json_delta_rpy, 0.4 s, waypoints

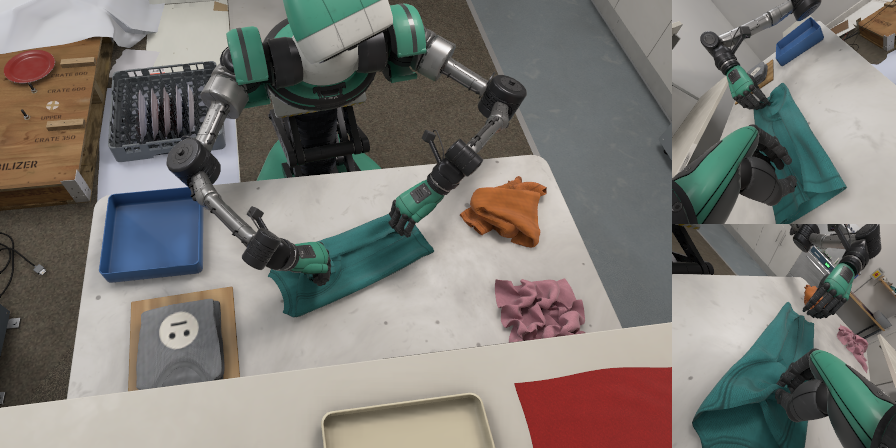R 641 -167 41, 1 -1 -100, -16 99 -1, 0, tips 17 46 121, 20 60 126, 3 52 124, -13 50 122, -28 52 109. L 580 80 70, 0 0 -100, -20 98 0, 16, tips 15 -31 124, 21 -62 126, 4 -62 126, -13 -62 122, -28 -64 110. Base. Camera 1168 -263 1093, -51 15 -85, 25 97 2

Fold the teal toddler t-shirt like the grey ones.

{"right": {"position": {"x": -11.3, "y": -1.6, "z": -4.2}, "rotation": {"roll": 0.7, "pitch": 0.1, "yaw": -0.2}, "thumb": {"thumb_x": 1.9, "thumb_y": 21.7, "thumb_z": -11.6}, "index": {"index_x": -0.5, "index_y": -21.4, "index_z": -8.6}, "middle": {"middle_x": 1.0, "middle_y": -6.2, "middle_z": -3.0}, "ring": {"ring_x": 0.0, "ring_y": -0.1, "ring_z": 0.0}, "little": {"little_x": 0.1, "little_y": 0.0, "little_z": 0.0}}, "left": {"position": {"x": 0.2, "y": 0.0, "z": 0.0}, "grip": 0.16, "thumb": {"thumb_x": -0.1, "thumb_y": 0.1, "thumb_z": 0.1}, "index": {"index_x": 0.0, "index_y": 0.1, "index_z": 0.0}, "middle": {"middle_x": 0.0, "middle_y": -0.2, "middle_z": 0.1}, "ring": {"ring_x": 0.0, "ring_y": -0.1, "ring_z": 0.0}, "little": {"little_x": 0.1, "little_y": -0.1, "little_z": 0.0}}, "base": {"forward": 0.0, "left": -0.1, "turn_left": 0.0}}
